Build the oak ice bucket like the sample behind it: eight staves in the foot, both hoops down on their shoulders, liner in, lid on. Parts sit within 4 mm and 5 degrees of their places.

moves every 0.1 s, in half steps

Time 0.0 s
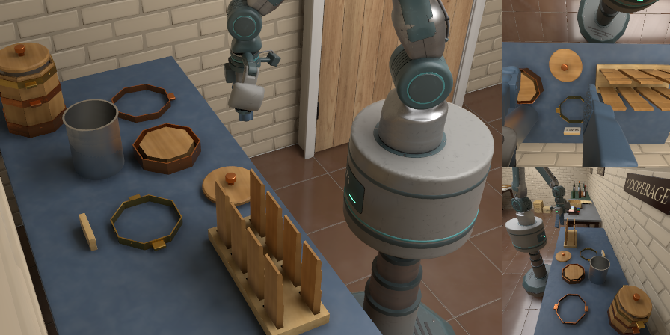C539 R494736589500600500515500401090e566608589

R502498500
E510508
E532525
E556544
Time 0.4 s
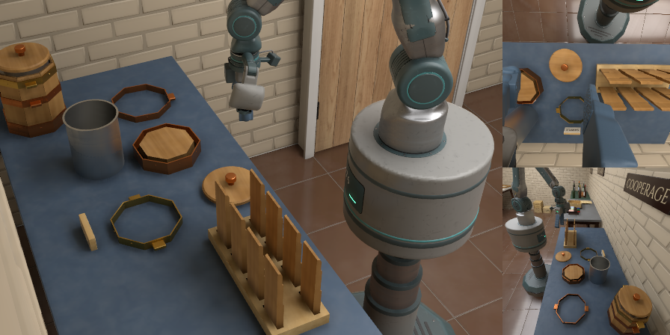C539 R494736589500600500515500401090e566608589

E566552
E553542
hold
hold
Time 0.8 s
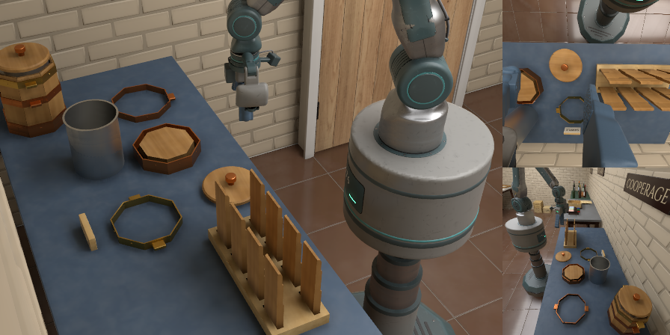C539 R494736589500600500515500401090e566608589

hold
hold
hold
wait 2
B502494500
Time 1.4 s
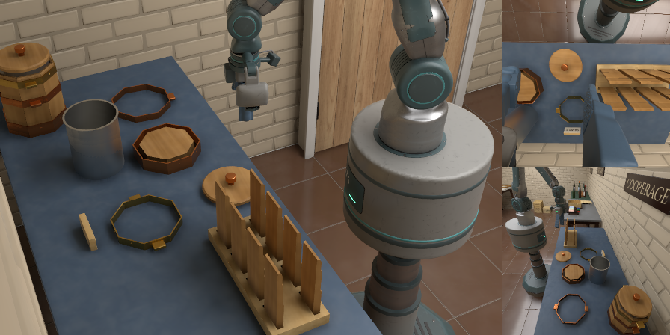C539 R494736589500600500515500401090e566608589

B505482500
B508471500
B508469500
B506477500
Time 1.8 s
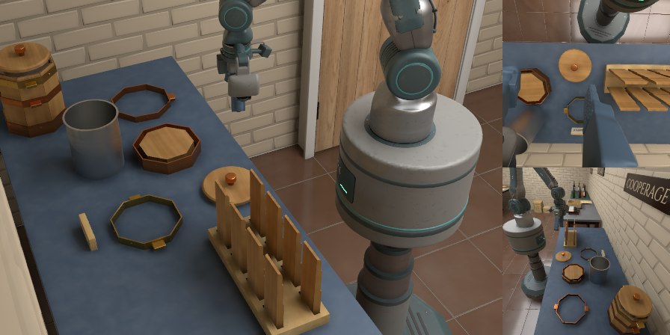C539 R489737600500600500515500401090e561608598

hold
hold
hold
hold
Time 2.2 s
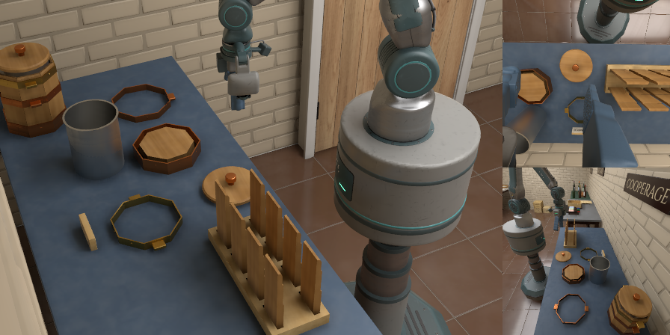C539 R489736600500600500515500401090e561608600

hold
hold
hold
hold
R497504481500508500460
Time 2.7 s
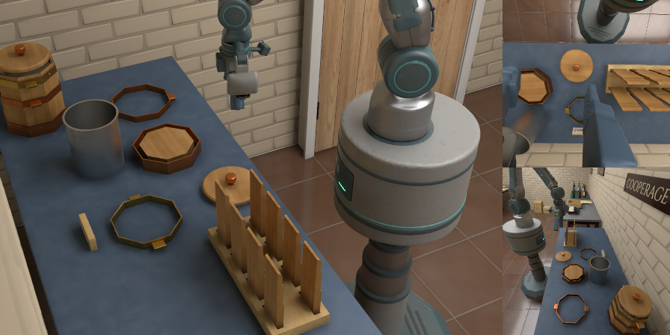C539 R489736601500600500515500401090e561608600

R492510460500520500460
R489516444500540500460
R487520437500556500460
R488520434500562502471
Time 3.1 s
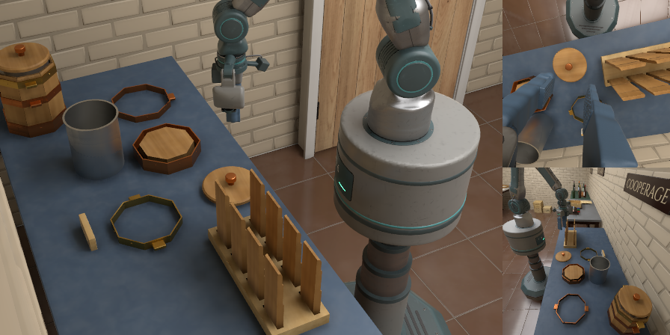C539 R486740590501600500488500401050e556610597

R486518435500564502500
R487518435498564500500
R487520435498564501500
R487520435498564501500
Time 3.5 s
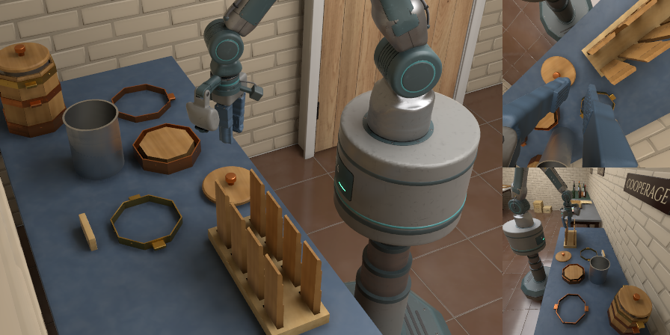C539 R483745576501600501444501417027e549613591

R487522434498564501500
R487524435498564501500
R486526438499560501500
R488526445499540502500
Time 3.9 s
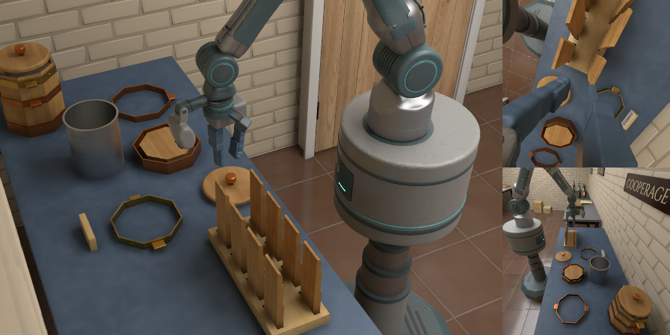C539 R479750562500600501413501451027e543617584

R492526454499518502500
R494522471
R498516486
R500508496498500499500
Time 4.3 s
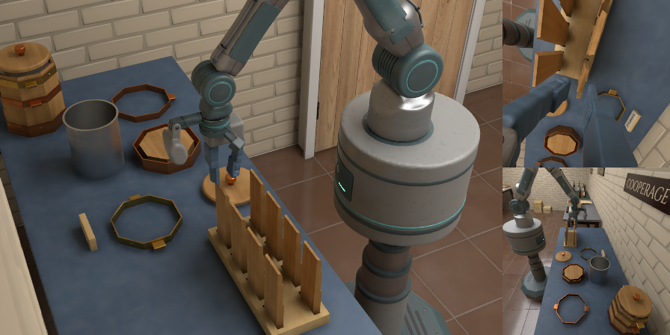C539 R478756555500600501409500458027e538620579

hold
hold
hold
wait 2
R504496502
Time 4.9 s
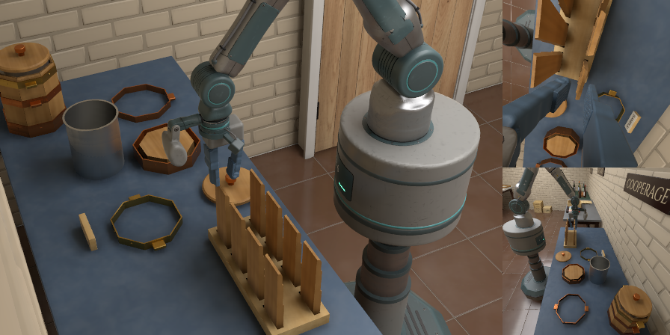C539 R478756554500600500409500458027e538621579

hold
R504496502
hold
hold
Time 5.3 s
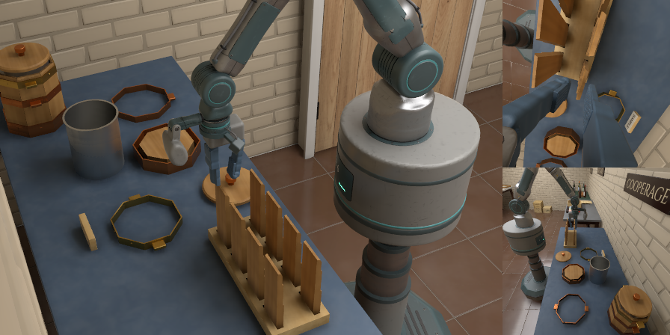C539 R478756554500600500409500458027e538620579

R501514503
R503534503
R503546503
R505544504501502503500
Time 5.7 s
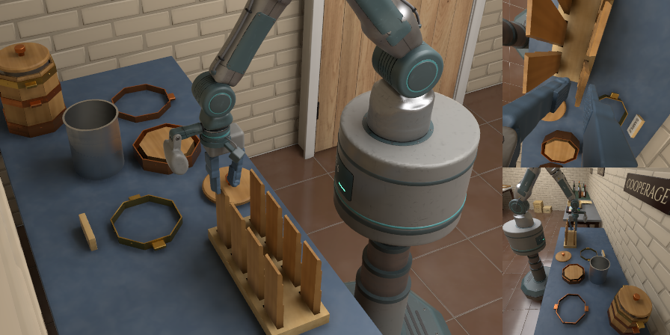C539 R478763555500600500409500459027e534623578

R505536503
R505524502
R504510502
R501502503
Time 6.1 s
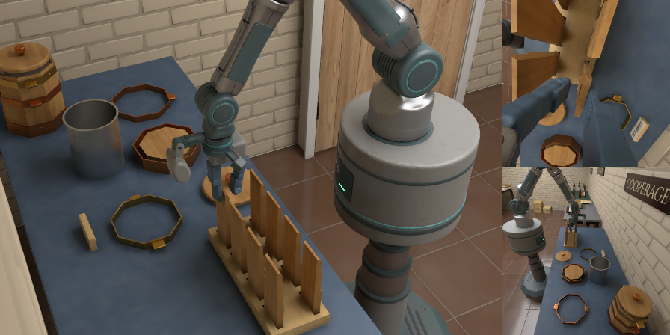C539 R478768555499600501409500459027e531626576

hold
R502498501500500500473
R502496501
hold
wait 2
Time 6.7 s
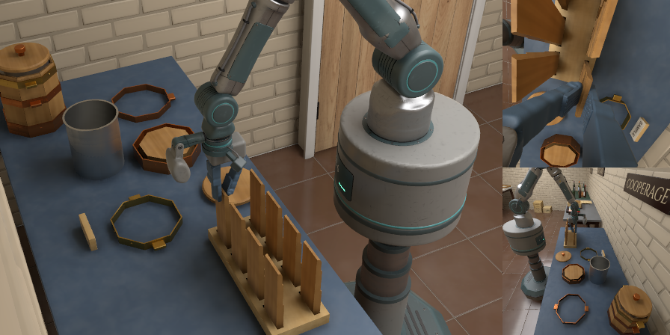C539 R478768555499600501409500459008e531626576

hold
hold
hold
R502478501
R501456503
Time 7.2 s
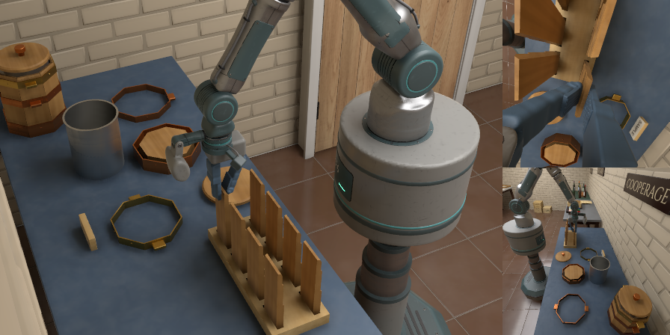C539 R478765555499600501409500459008e532625576

R500438511
R493432525500498500500
R477446555500486500500
R463466584500472500500
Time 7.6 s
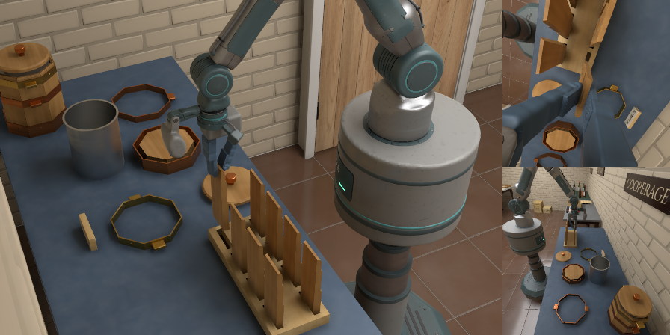C539 R475754563499600500412500453008e538620582

R455486603500456500500
R451492611500444500500
R454496612500438500500
R452496613501436501500
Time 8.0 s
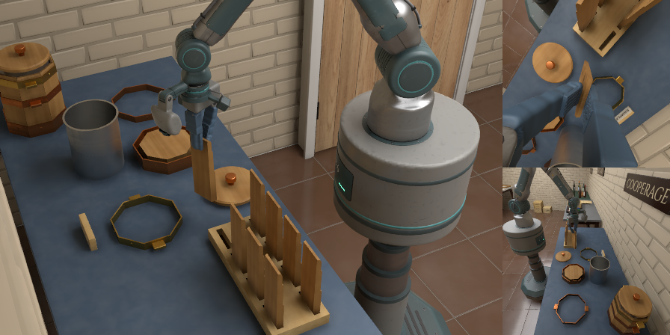C539 R465753586500600499438499421008e534621593

R452496612501436502500
R452496610501436502500
R452496611503436501500
R452496610503438501500
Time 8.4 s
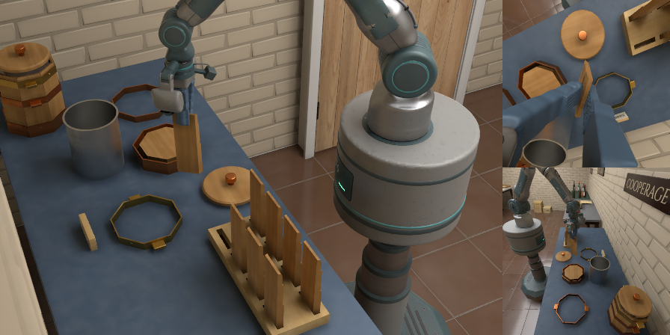C539 R454752610500600499481499402008e528624603

R452496611502438501500
R450496612500436502500
R450496609500436502500
R451496608502440502500
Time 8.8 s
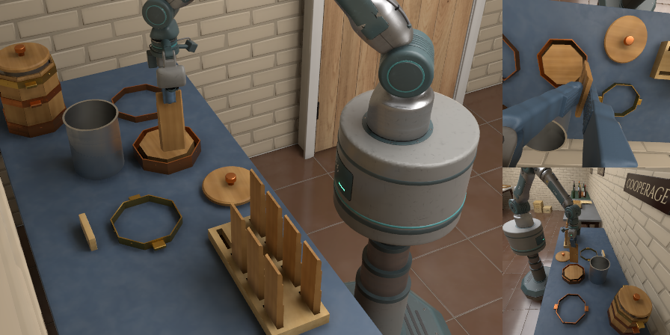C539 R443752634500600498527498404008e521631615

R454498606502452500500
R454498605502464501500
R459500595
R466502581504494502500
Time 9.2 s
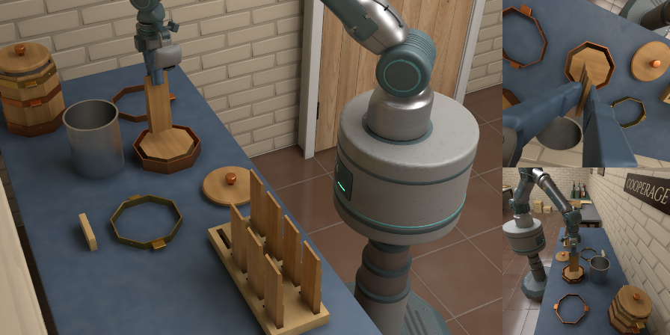C539 R434753656500600498547498412008e514641626

R473502563
R479502548
R485500535
R492500523
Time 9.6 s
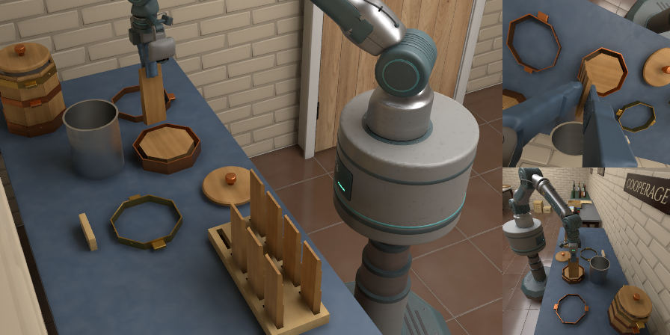C539 R429754666500600499547499412008e511649632

R498498508499500502500
R500496500
hold
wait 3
R503496495
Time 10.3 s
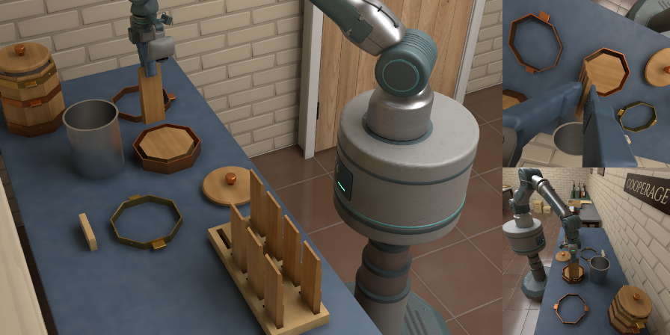C539 R429754667499600499547499412008e510650633

hold
hold
R504496497
hold
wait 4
